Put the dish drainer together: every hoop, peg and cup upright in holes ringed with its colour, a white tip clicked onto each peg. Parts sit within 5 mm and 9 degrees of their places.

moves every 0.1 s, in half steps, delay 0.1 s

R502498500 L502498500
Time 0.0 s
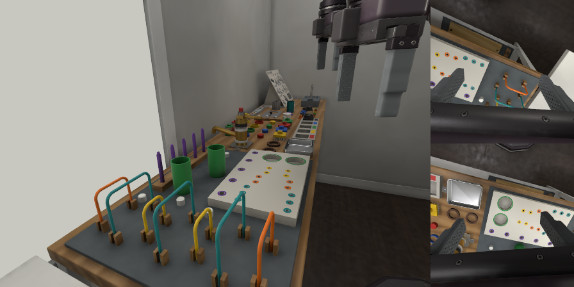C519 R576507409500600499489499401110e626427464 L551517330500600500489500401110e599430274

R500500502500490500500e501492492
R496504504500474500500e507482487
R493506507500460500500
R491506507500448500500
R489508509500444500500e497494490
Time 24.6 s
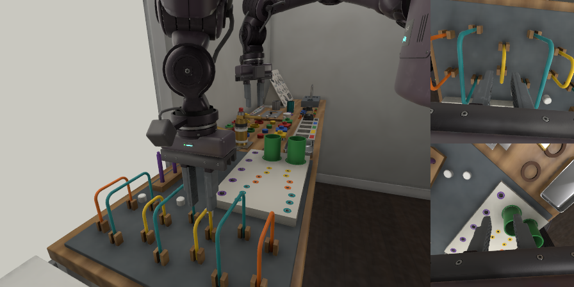C519 R529533437502600494595500532031e599445458 L492556330500600500410500544026e503453265

R445502578509500505500e454496478
R456510564508500503500 L504498498
R473520540505500502500
R487520520
hold
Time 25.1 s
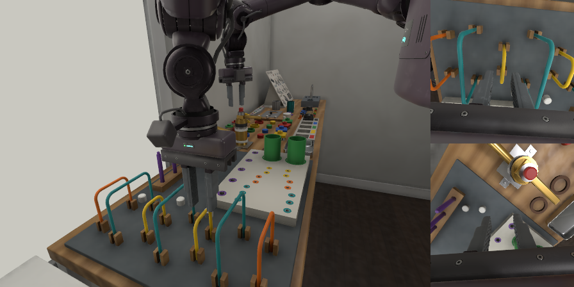C519 R517536454500600499595500532031e589445454 L492556330500600500410500544026e503453265

hold
R504498498
hold
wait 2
L501500497
hold
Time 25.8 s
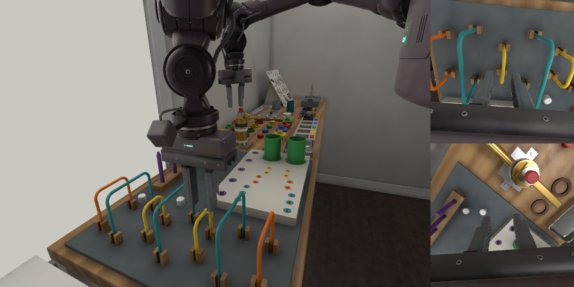C519 R516537455500600499595500532031e588445454 L492556330500600500410500544026e503453265

hold
hold
L502512499e494516505
L502526499500500500474e490530503
L501530497
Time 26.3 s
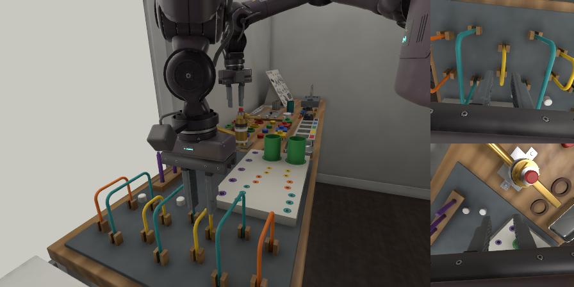C519 R516537455500600499595500532031e588445454 L492558330500600500410500544026e503454265

L502528499
L502516499
L502504499
hold
hold
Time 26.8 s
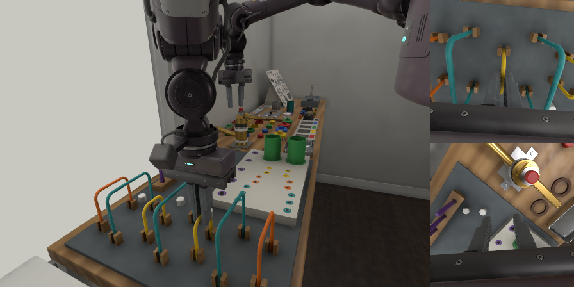C519 R516537455500600499595500532031e588445454 L491563330500600500410500544005e502459265

hold
hold
L502482499
L502464499
L503446501
L507434505500502500500
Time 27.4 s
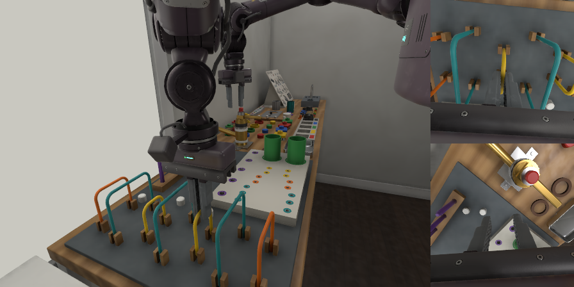C519 R516537455500600499595500532031e588445454 L491559330500600500410500544005e502457264

L518438518500514500500
L530454534500526500500
L545478556500538500500e488476557
L556496573500548500500e483480579
L560504577500552500500e484486590
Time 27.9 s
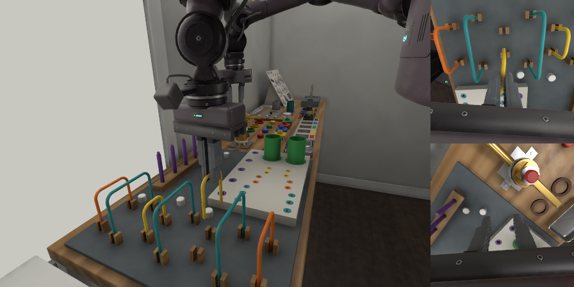C519 R516537454500600500595500532031e588445454 L498546338500600500420500560005e503450269

L561506579500554500500
L563504578500554500500
L563504578502554499500
L562504576502554499500
L562504577502554499500e515494595
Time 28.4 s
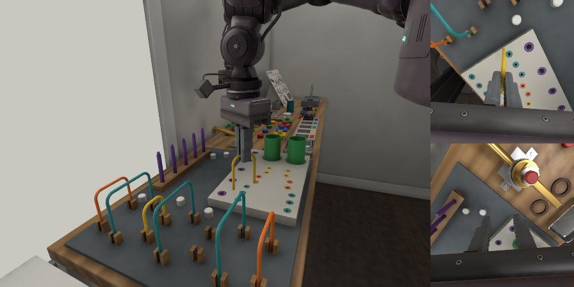C519 R516537455500600499595500532031e588445454 L514548360500600500460500592005e500448294

L562506577500554500500e523494596
L560504577501554502500e528498593
L562504577502554499500e532500589
L559504576502552499500
L556508568502548499500
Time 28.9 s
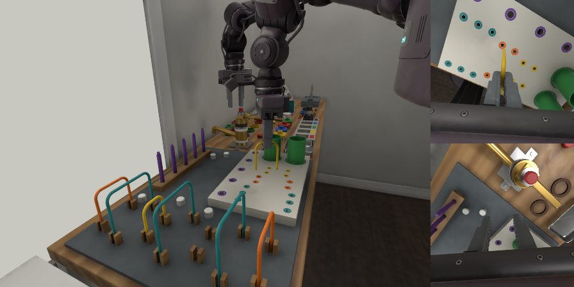C519 R517537455500600499595500532031e588445454 L531549382500600500512500599005e507447320

L549512559501542502500
L533520540501530502500
L516524519502514499500
L504516505502504499500
hold
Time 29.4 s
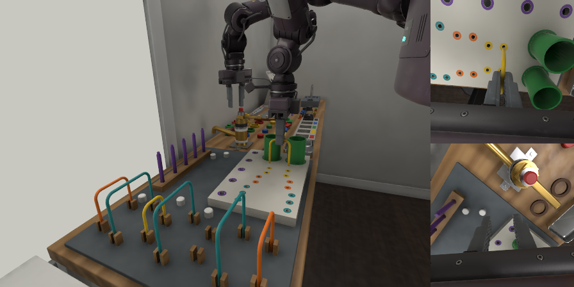C519 R517537455500600499595501532031e588445454 L542554396500600500543500590005e515449336

hold
hold
hold
hold
L500498496
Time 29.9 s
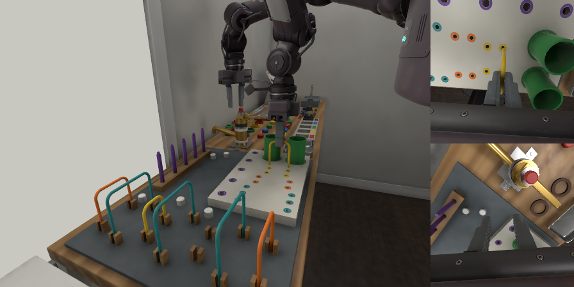C519 R517537455500600499595500532031e588445454 L542555396500600500544500590005e515450336

hold
hold
hold
L503504496
L503508496498500501500
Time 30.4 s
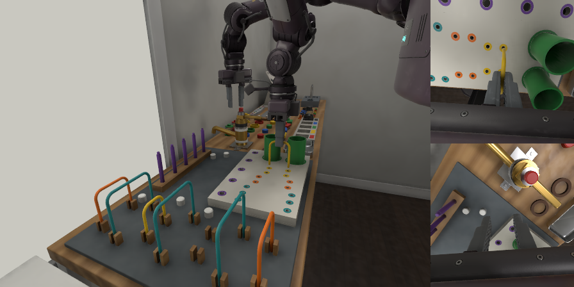C519 R517537455500600499595500532031e588445454 L542555396500600500544500590005e515450336

L501510497
L501510497
L501512497
L501514497
L501516497
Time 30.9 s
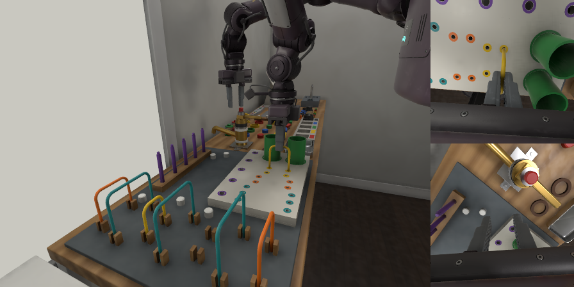C519 R517537455500600499595500532031e588445454 L542559396499600499544501590005e516451337

L501516497
L501510497
hold
hold
L501498497500500500510
L501498497500500500508
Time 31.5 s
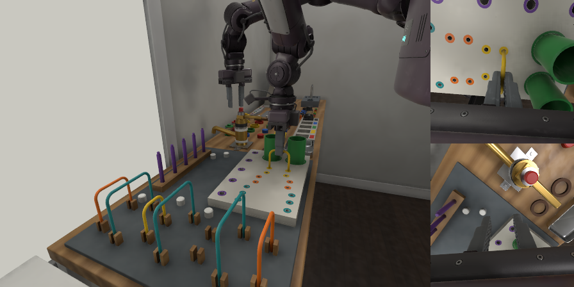C519 R517537455500600499595500532031e588445454 L542561396499600499544501590005e516454338

hold
hold
L501496497
L501480497
L500462496500500500513
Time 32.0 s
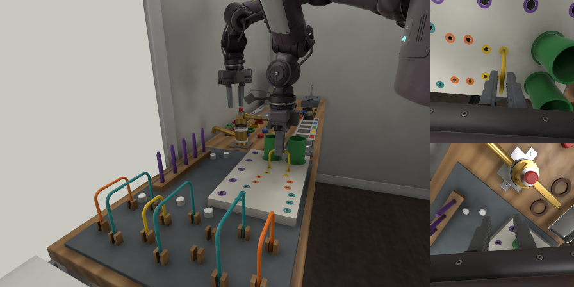C519 R517537455500600499595500532031e588445454 L542561396499600499544501590013e516453338

L494442492500496500500e499464480
L481434489502490499500e495460471
L456452479500478500500
L431476469500464500500
L416494461500456500500
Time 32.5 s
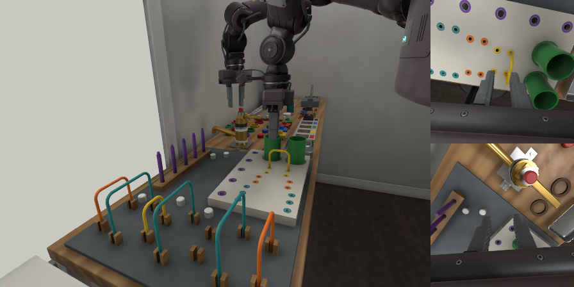C519 R517537455500600499595501532031e588445454 L535547393499600499532501595026e514445331

L408504454500452500500
L408506449500450500500
L411504446500450500500
L412504443501450502500
L412506439501448502500e480508441
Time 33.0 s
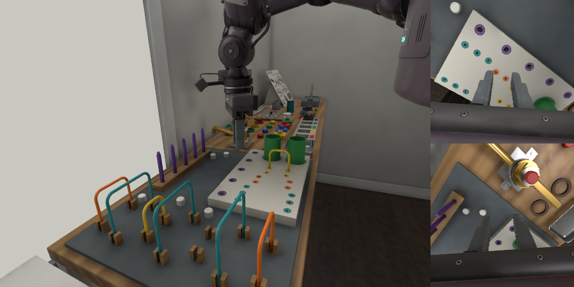C519 R516537455500600499595500532031e588445454 L510548380500600500485500599026e504448314

L416506437500448500500
L417504436500450500500
L420504432500450500500
L423506429500450500500
L424506426500450500500
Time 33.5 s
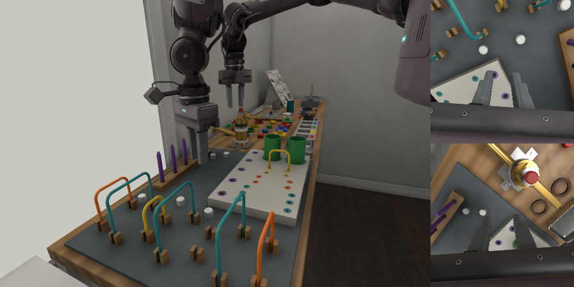C519 R516537455500600499595500532031e589445454 L486550363500600500440500580026e499451297

L425504425501450502500e499510452
L433508428501454502500e500508460
L444510436500460500500
L464520453500472500500
L483526475500486500500
